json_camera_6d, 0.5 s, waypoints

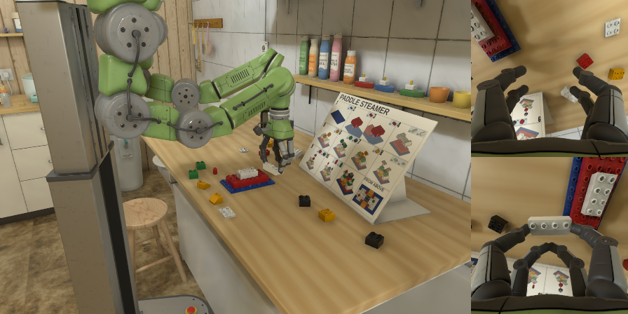R 134 23 1081, 2 94 35, -54 -29 79, 56, tips 18 -35 146, 18 37 146, -18 3 147, -18 -6 146. L 122 -84 1251, 1 93 36, -2 -36 93, 73, tips 19 45 147, 18 -45 147, -18 -45 147, -18 45 147. Base. Camera 1360, -2 -93 -36
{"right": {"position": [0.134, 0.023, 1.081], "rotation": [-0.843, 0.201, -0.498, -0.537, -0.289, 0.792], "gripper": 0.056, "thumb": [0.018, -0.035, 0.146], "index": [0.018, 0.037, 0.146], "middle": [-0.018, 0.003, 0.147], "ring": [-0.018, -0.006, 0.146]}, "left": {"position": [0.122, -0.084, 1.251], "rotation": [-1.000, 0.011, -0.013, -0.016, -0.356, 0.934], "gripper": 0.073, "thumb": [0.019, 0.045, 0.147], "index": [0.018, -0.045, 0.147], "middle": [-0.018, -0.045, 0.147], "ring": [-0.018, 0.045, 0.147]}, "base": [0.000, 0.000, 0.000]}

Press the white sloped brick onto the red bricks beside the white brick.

{"right": {"position": [0.107, 0.022, 1.156], "rotation": [-0.902, 0.166, -0.398, -0.431, -0.318, 0.844], "gripper": 0.042, "thumb": [0.018, -0.001, 0.134], "index": [0.018, -0.013, 0.125], "middle": [-0.018, -0.040, 0.111], "ring": [-0.018, 0.037, 0.112]}, "left": {"position": [0.178, -0.109, 1.351], "rotation": [-0.966, -0.078, 0.245, 0.257, -0.355, 0.899], "gripper": 0.073, "thumb": [0.019, 0.045, 0.147], "index": [0.018, -0.045, 0.147], "middle": [-0.018, -0.045, 0.147], "ring": [-0.018, 0.045, 0.147]}, "base": [0.000, 0.000, 0.000]}
